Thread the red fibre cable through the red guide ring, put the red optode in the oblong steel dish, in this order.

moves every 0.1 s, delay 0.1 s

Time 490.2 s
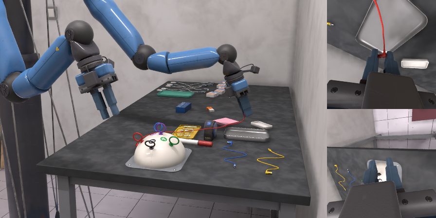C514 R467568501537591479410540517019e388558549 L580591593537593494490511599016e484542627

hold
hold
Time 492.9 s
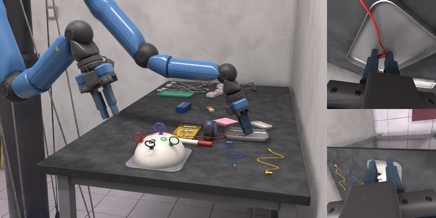C514 R467568501537591479410540517019e388558549 L581608592538592494490511599016e486540626

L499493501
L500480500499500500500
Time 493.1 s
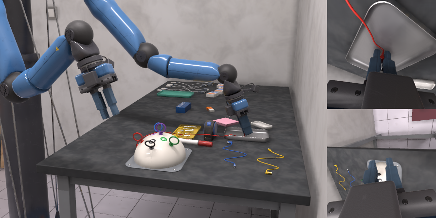C514 R467568501537591479410540517019e388558549 L580608592537593494489511599015e486540626

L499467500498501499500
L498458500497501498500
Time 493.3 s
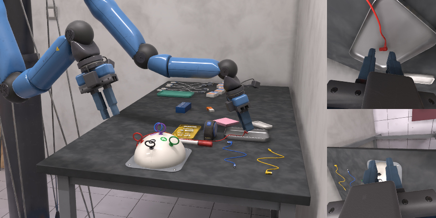C514 R467568501536591479410540517019e388558549 L581602592537593492490512599025e485541626

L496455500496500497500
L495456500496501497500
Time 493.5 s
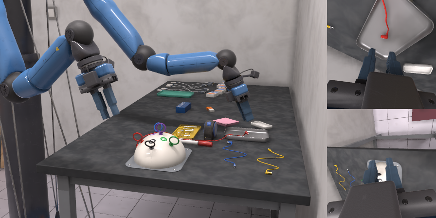C514 R467568501537591479410540517019e388558549 L580592592539592490491515598025e484543627

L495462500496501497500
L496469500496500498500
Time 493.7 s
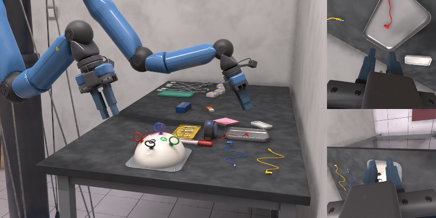C514 R467568501537591479410540517019e388558549 L579585592541591487492517598025e482544628

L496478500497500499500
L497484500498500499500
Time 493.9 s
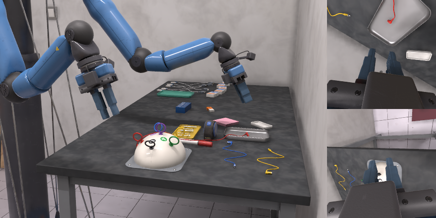C514 R467568501537591479410540517019e388558549 L578577592542589484492521597025e481545629

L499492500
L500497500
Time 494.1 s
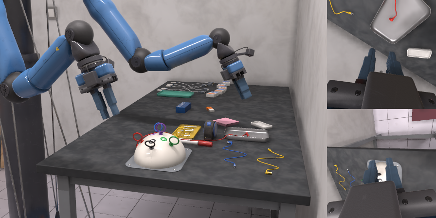C514 R467568501537591479410540517019e388558549 L577574592543589483492523597025e481546629

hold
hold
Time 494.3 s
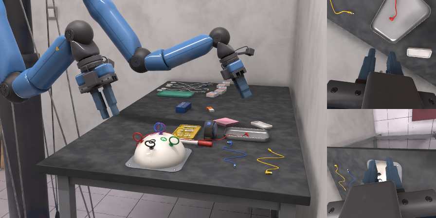C514 R467568501537591479410540517019e388558549 L577574592543589483492522597025e481545629

hold
hold
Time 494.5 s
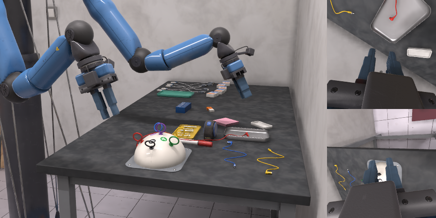C514 R467568501537591479410540517019e388558549 L577574592543589483492522597025e481545629

hold
hold
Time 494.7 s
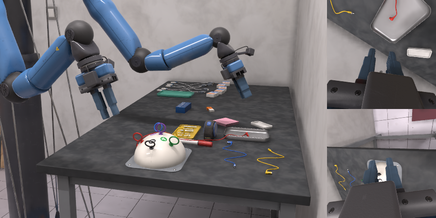C514 R467568501537591479410540517019e388558549 L577574592543589483492522597025e481545629

hold
hold
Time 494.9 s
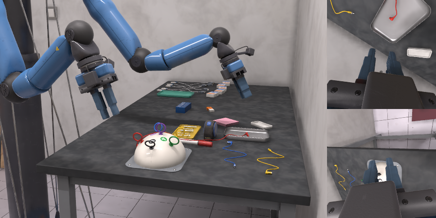C514 R467568501537591479410540517019e388558549 L577574592543589483492522597025e481545629

hold
hold
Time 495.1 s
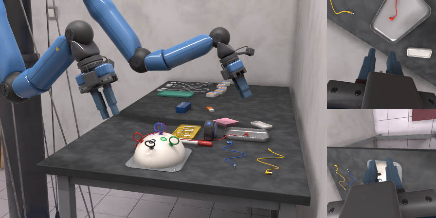C514 R467568501537591479410540517019e388558549 L577574592543589483492522597025e481545629

hold
hold
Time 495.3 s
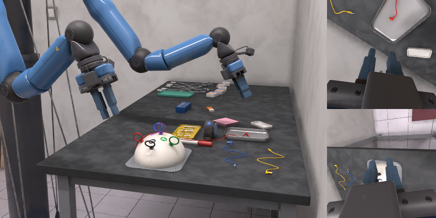C514 R467568501537591479410540517019e388558549 L577574592543589483492522597025e481545629

done
